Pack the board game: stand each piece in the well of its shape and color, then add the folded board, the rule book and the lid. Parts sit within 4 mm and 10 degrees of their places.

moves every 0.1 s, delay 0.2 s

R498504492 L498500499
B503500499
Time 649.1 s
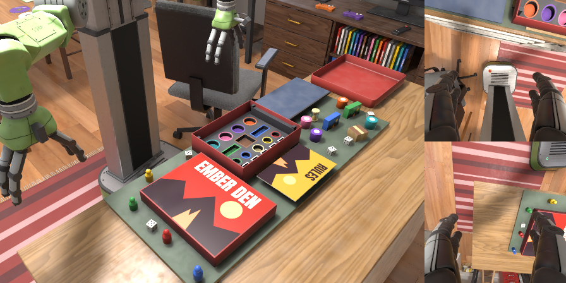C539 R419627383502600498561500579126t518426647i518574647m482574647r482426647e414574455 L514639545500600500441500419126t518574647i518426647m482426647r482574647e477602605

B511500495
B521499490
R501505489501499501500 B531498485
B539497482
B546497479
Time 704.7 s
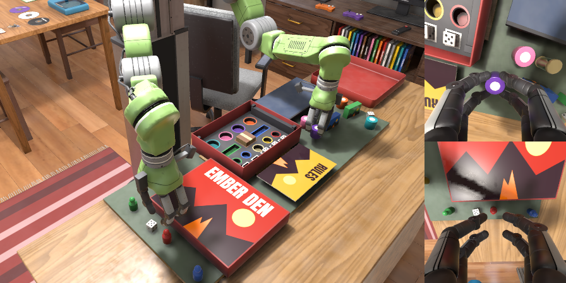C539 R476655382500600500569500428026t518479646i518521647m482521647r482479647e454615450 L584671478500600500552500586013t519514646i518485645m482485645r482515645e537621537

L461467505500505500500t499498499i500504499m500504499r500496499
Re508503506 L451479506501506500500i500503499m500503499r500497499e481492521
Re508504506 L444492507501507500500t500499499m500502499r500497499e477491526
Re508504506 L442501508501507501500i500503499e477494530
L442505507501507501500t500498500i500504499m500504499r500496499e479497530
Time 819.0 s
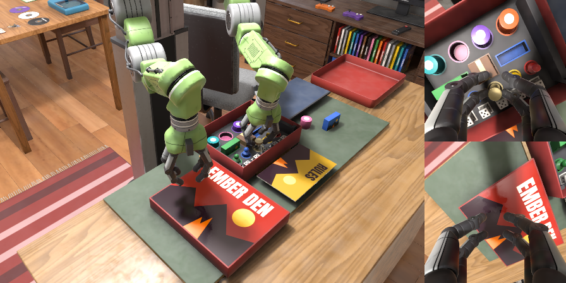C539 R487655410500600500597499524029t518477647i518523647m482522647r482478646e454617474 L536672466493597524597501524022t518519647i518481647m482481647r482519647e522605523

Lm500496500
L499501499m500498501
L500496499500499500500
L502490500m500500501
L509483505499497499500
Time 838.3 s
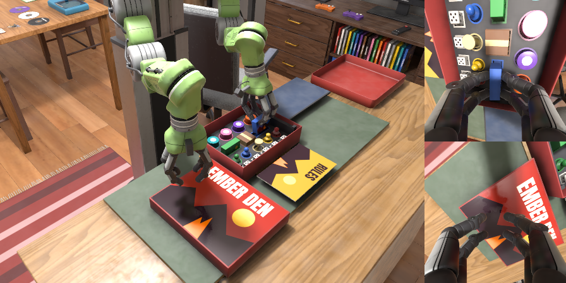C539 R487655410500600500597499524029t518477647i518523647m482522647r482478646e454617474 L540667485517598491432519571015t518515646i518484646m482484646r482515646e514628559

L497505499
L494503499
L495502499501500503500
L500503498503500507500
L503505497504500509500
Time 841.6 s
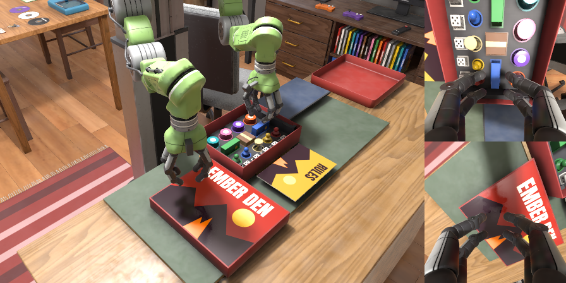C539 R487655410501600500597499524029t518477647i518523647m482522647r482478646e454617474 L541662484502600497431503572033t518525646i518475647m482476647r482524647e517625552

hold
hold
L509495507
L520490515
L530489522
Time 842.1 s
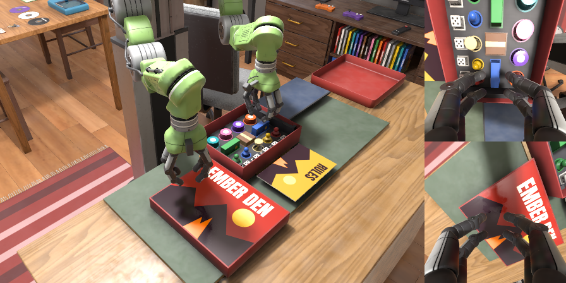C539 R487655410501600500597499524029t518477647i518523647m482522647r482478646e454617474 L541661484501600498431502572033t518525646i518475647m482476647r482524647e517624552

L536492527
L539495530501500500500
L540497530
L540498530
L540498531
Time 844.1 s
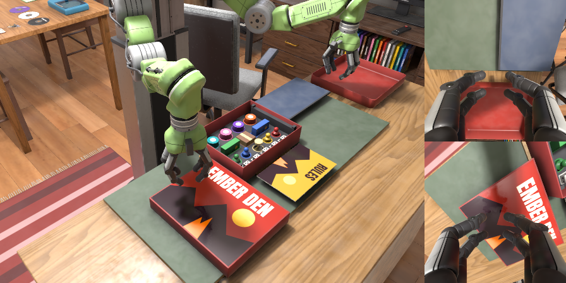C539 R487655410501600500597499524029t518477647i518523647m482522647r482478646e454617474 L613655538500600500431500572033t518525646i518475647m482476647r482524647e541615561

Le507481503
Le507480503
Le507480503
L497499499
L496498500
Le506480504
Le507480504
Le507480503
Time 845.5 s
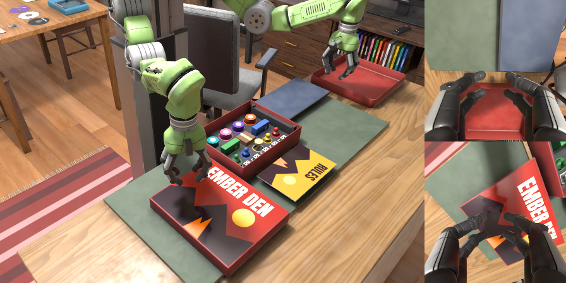C539 R486655409500600500597500524029t518477647i518523647m482522647r482478646e452617472 L612655536500600500431500572033t518525646i518475647m482476647r482524647e538615559

B494445499
L502505506500500501500 B496441501
B497455501
B498477499
L512509510
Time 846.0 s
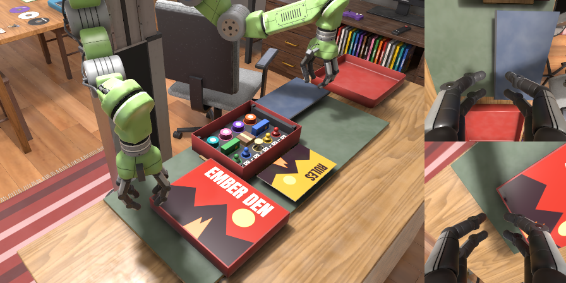C539 R464656392501600501597498523029t518477647i518523647m482522647r482478646e432617458 L590653519501600501431500573033t518525646i518475647m482476647r482524647e519616544

hold
hold
hold
hold
hold
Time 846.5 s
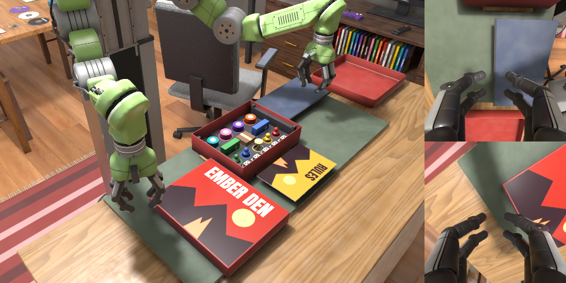C539 R462655390500600500597500524029t518477647i518523647m482522647r482478646e428617455 L587656517499600500431499572033t518525646i518475647m482476647r482524647e516616540

hold
hold
hold
hold
L493507509t500502500i500498500m500498500r500502500
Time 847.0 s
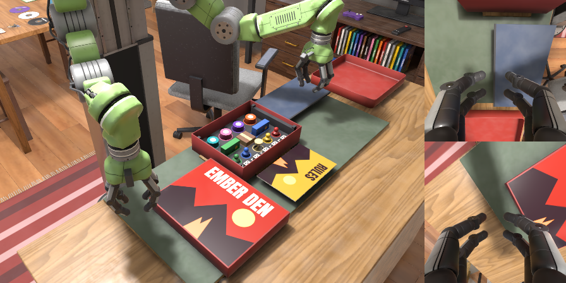C539 R459655388501600501597499523029t518477647i518523647m482522647r482478646e428617455 L585654515500600501431500573033t518525646i518475647m482476647r482524647e516616540

L485513518t500507500i500493500m500492500r500508500
L478518528t500513500i500487500m500487500r500513500
L476519532t500516500i500483500m500483500r500517500
L480520526500499500500t500518500i500481500m500482500r500518500
L488520517t500518500i500481500m500481500r500519500
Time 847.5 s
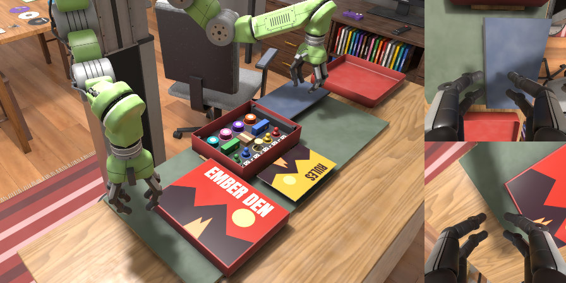C539 R460655388500600500597499523029t518477647i518523647m482522647r482478646e428617455 L581659523500600500431500573045t518531646i518470647m482470647r482530647e510619544

L495514508t500518500i500481500m500481500r500519500
Lt500519500i500481500m500481500r500519500
Lt500519500i500481500m500481500r500519500
L499501501i500484499m500484499r500516499
Lt500507500
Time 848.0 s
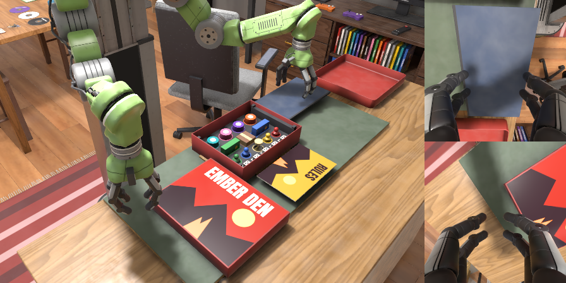C539 R460655388500600500597499523029t518477647i518523647m482522647r482478646e428617455 L575666530500600500430500572101t518559647i518442647m482442647r482558647e502623547

Lt500505500
Lt500502500
hold
hold
hold
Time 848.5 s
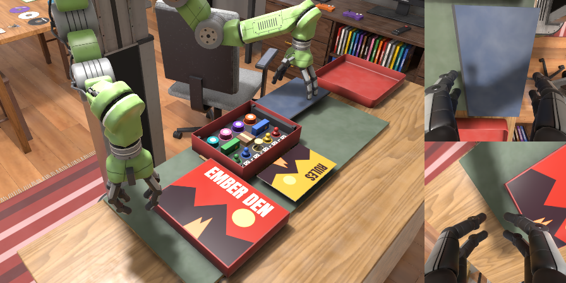C539 R460655388501600500597499523029t518477647i518523647m482522647r482478646e428617455 L575666531500600500431500572126t519575647i518426646m482426646r482574646e502623547

hold
L500501501
L500502501
L500502501
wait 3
Lt500505497i500496498m500495498r500504498
Lt500514492i500486493m500486493r500514493
Lt500522485i500477487m500477487r500523487
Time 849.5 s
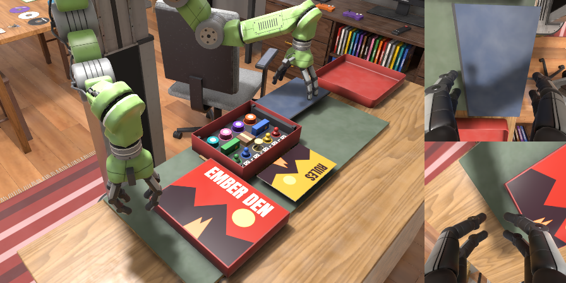C539 R460655388500600500597499523029t518477647i518523647m482522647r482478646e428617455 L575666531500600500431500572126t519574647i518426646m482426646r482574646e502623547

Lt500523483i500476484m500477484r500524484
Lm500483488
Lt500507494
Lt500501498
hold
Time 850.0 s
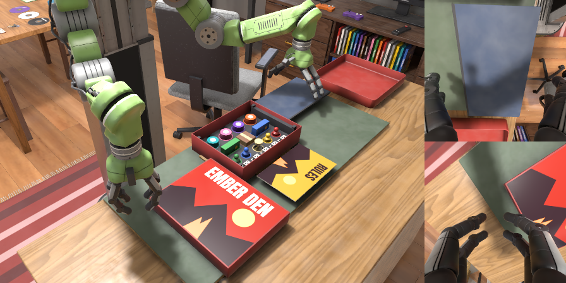C539 R460655388500600500597499523029t518477647i518523647m482522647r482478646e428617455 L575666531500600500431500572126t519600629i518401631m482401632r482599632e502623547

L500503501t500497502i500503502m500504502r500497502
L499510500t500492507i500506504m500510506r500494504
L499518499t500495504m500511506
L499521499t500495503i500506503m500504501r500494503
L499519499t500496504i500505503m500503502r500495503
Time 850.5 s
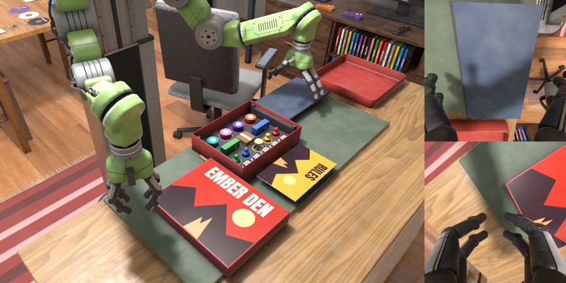C539 R460655388500600500597499523029t518477647i518523647m482522647r482478646e428617455 L575669531500600500431500572126t519596631i518402632m482404633r482598632e502624547

L499515499t500499501i500501500m500499499r500499500
L499511500t500494504i500509505m500511506r500491505
L499507500t500498501i500502501m500501500r500498501
L499504500t500494504i500508505m500506504r500492505
Lt500501500i500498499m500496498r500502499
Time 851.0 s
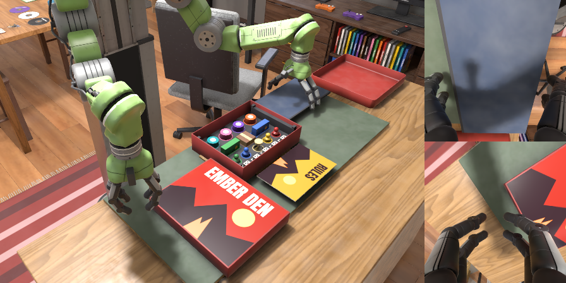C539 R460655388500600500597499523029t518477647i518523647m482522647r482478646e428617455 L575677530500600500431499572126t519592634i518408634m482409635r482592634e501626547

hold
Lm500497498
hold
Lt500497502i500502502m500503502r500497502
Lt500491506i500508506m500509506r500492506
Lt500488508i500512508m500512508r500488508
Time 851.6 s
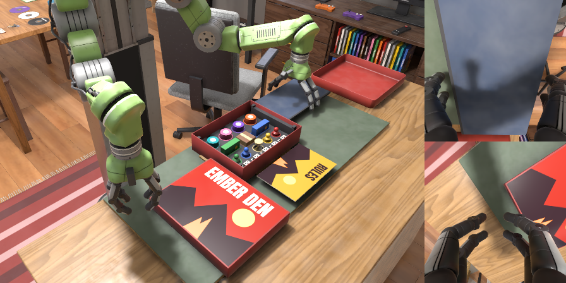C539 R460655388500600500597499523029t518477647i518523647m482522647r482478646e428617455 L575677530500600500431500572126t519591636i518409636m482409636r482591636e501626547

Lt500498501i500504502m500503502r500497502
Lt500490504i500517507m500516506r500484506
L500502501t500478507i500535509m500534509r500466509
Lt500468509i500549509m500549509r500451509
hold
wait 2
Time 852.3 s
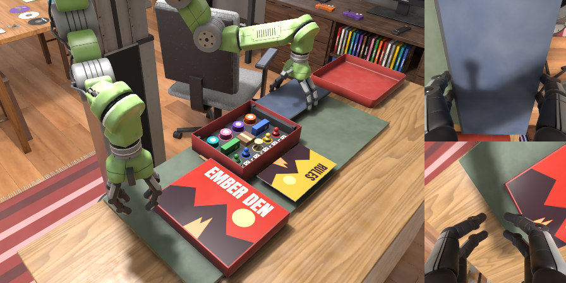C539 R460655388501600500597499523029t518477647i518523647m482522647r482478646e428617455 L575677530500600500431500572126t519581642i518419642m482419641r482581641e501626547

hold
L499496501
L499488500
L498476497
L494469492
L486472480
L478480467
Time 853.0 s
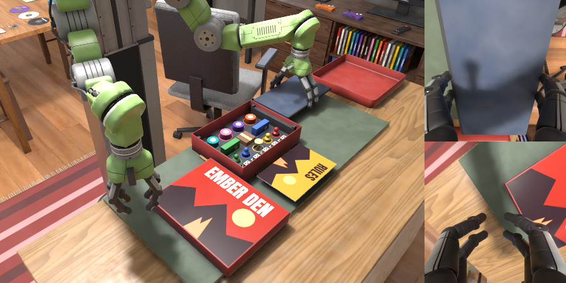C539 R460655388500600500597500523029t518477647i518523647m482522647r482478646e428617455 L575672529500600500431500572126t519581642i518419642m482419641r482581641e501625547

L473490459500501500500
L471497456
L469502456
L468502457
L467502458
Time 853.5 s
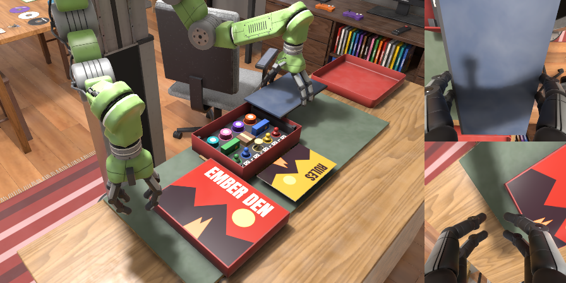C539 R460655388500600500597500523029t518477647i518523647m482522647r482478646e428617455 L564662512501600501431500572126t519581642i518419642m482419641r482581641e497623545

L466502458
L465502459i500546508m500546508r500454508
L465502460
L464503460
L464504463
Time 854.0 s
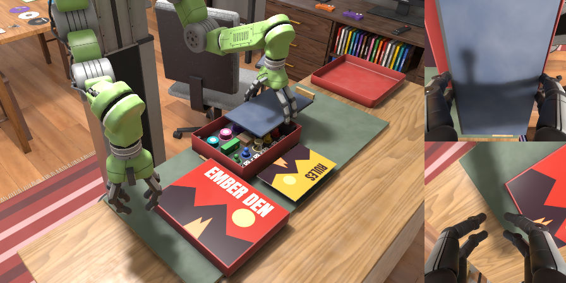C539 R460655388500600500597500523029t518477647i518523647m482522647r482478646e428617455 L546663490501600501431500572126t519581642i518419642m482419641r482581641e494625542

L470505470
L478505478
L487504488
L494502496
Le500497499
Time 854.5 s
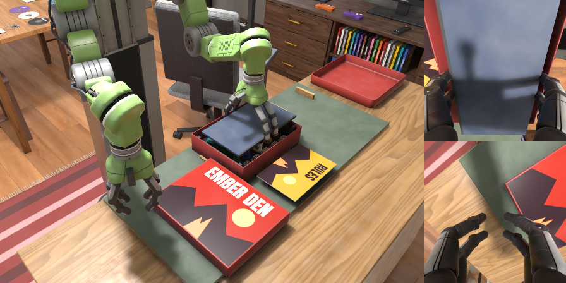C539 R460655388500600500597499523029t518477647i518523647m482522647r482478646e428617455 L531664473501600501431500572126t519581642i518419642m482419641r482581641e494626536

L500501500499500500500
hold
hold
L501505500499500501500e502505498
L501509500499500502500
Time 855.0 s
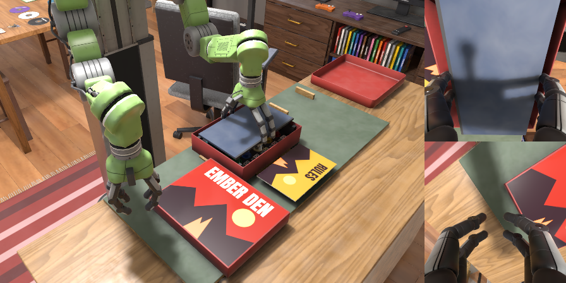C539 R460655388500600500597499523029t518477647i518523647m482522647r482478646e428617455 L529665471501600500431500572126t519581642i518419642m482419641r482581641e494626536

L501511501
L500509501
L500508501
L500506501
L499504501
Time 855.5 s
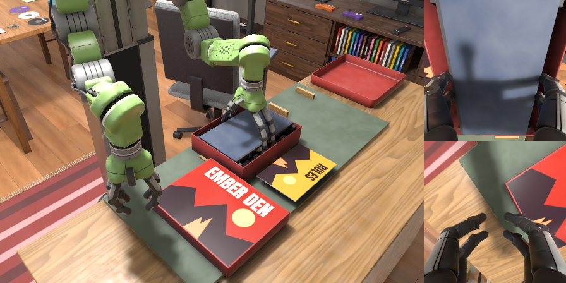C539 R460655388501600500597499523029t518477647i518523647m482522647r482478646e428617455 L529669471499600499431499572126t519581642i518419642m482419641r482581641e494629536

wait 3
Lt500485505i500523507m500523507r500477507
Lt500501500i500500501m500500501r500500501
Lt500501499i500499499m500499499r500501499
Lt500501499i500499499m500498499r500501499
Lt500501498i500499498m500499498r500501498
Lt500502498i500498498m500498498r500502498
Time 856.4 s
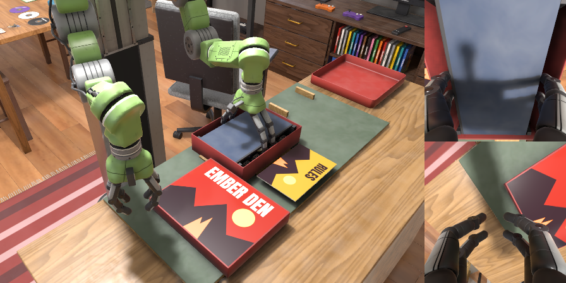C539 R460655388501600500597499523029t518477647i518523647m482522647r482478646e428617455 L529670471499600499431500572126t519583641i518417641m482417641r482583641e494629537

Lt500508495i500493495m500494496r500507495
Lt500506497i500493496m500493496r500507496
Lt500504498i500496498m500495497r500505498
Li500499500m500499499r500501500
Lt500499500i500501501m500501501r500499501
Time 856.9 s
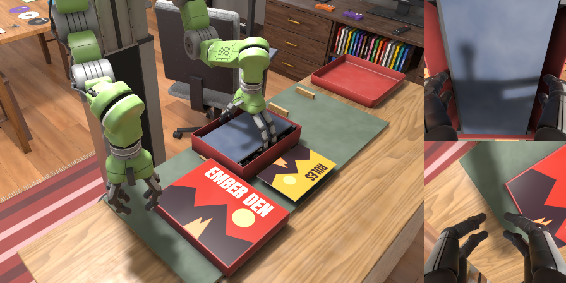C539 R460655388501600500597499523029t518477647i518523647m482522647r482478646e428617455 L529670471499600499431500572126t519589637i518412637m482412637r482588636e494629537

Lt500499501
Lr500499501
L502495499t500494504i500504503m500503502r500495504
L504484496t500489507i500510507m500508506r500490507
L511477489t500487508i500511507m500511507r500488508
L520478479i500511507m500510507r500489507
Re501499499 L528484471t500499501i500505503m500504503r500494503e523478466
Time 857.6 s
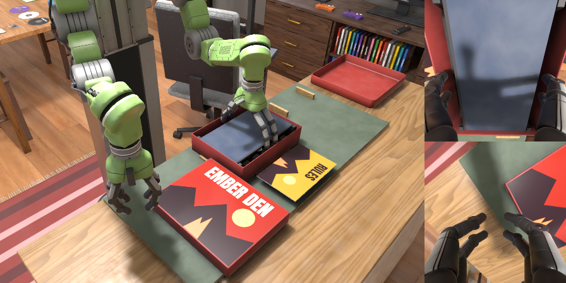C539 R460655388501600500597499523029t518477647i518523647m482522647r482478646e428617455 L530667470499600499431500572126t519584640i518414639m482413638r482586639e495628535

L533492467500500499500t500501500i500504502m500504502r500496502
L534497466t500500501i500502501m500503502
L534500466500500499500t500497502
L534501466t500495502i500510504m500510504r500490504
L533503466t500498500i500500501m500501500r500499500
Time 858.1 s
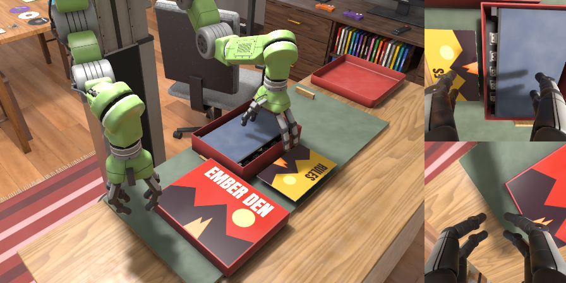C539 R460655388501600500597499523029t518477647i518523647m482522647r482478646e428618454 L544659455499600500431499572126t519578645i518424645m482423645r482575646e506619518

L529504471i500499500r500501500
L522506478
L513506487r500503499
L506504494
L502502499499500499500
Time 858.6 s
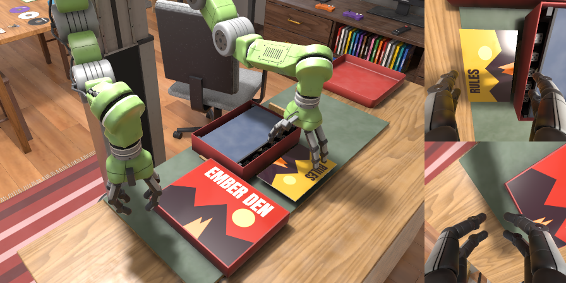C539 R460655388500600500597499523029t518477647i518523647m482522647r482478646e428618455 L560661438499600501431498572126t519574646i518426647m482426646r482574647e518608502

hold
hold
hold
L499507500
L499513500499500499500
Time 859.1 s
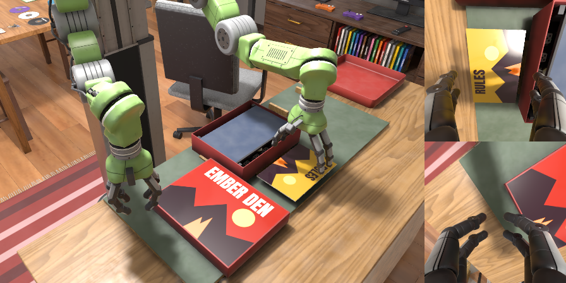C539 R460655388501600500597499523029t518477647i518523647m482522647r482478646e428618455 L562662437500600500431500572126t519575646i518425646m482425646r482575646e519607501

L499517501
L500518501
L500518501
L500517501
L500515501
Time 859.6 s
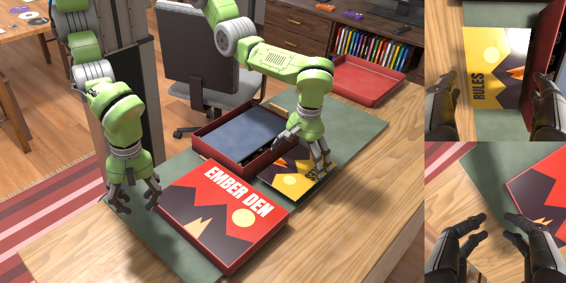C539 R460655388501600500597499523029t518477647i518523647m482522647r482478646e428618455 L562668436501600500431501572126t519575646i518425646m482425646r482575646e519609501

L500513500
L500510501
L499508501
L500505501
L500503501
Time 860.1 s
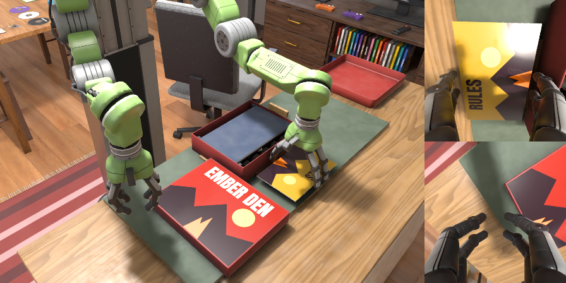C539 R460655388501600500597499523029t518477647i518523647m482522647r482478646e428618455 L562675436501600500431500572126t519575646i518425646m482425646r482575646e519609501

hold
L500501501
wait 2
Lt500494501i500506500m500503501r500494501
hold
Lm500505501r500495500
Lt500495502i500509504m500510503r500492503
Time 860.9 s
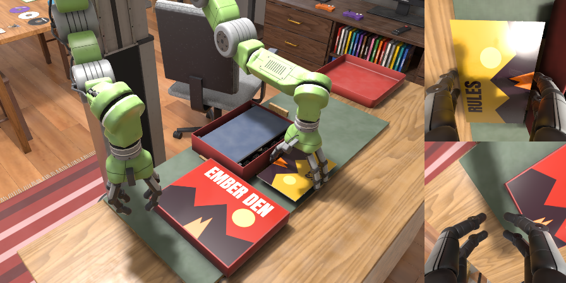C539 R460655388501600500597499523029t518477647i518523647m482522647r482478646e428618455 L562677436501600500431501572126t519575646i518425646m482425646r482575646e519609501

Lt500484504i500527507m500526506r500476506
Lt500474505i500541506m500539506r500462506
Lt500476504i500537505m500535505r500464505
Lm500533505r500465505
Lt500477504i500535505r500466505
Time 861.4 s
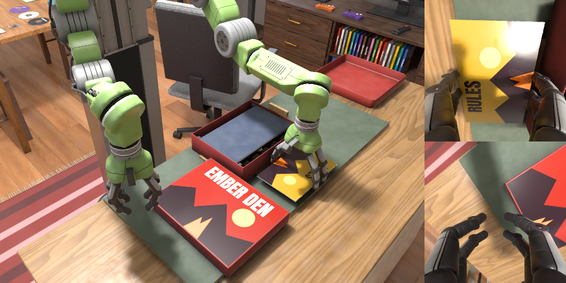C539 R460655388501600500597499523029t518477647i518523647m482522647r482478646e428618455 L562677436501600500431501572124t519570647i518430647m482430647r482570647e519609501

Lt500478504i500534505m500532505r500467505
Lt500479504i500533505m500531505r500468505
L500497501t500480504i500531505m500529505r500469505
L500490501r500470505
L500479501
L499469501i500530505m500528505
L493467507
L481472519r500471505
L471482530501500501500
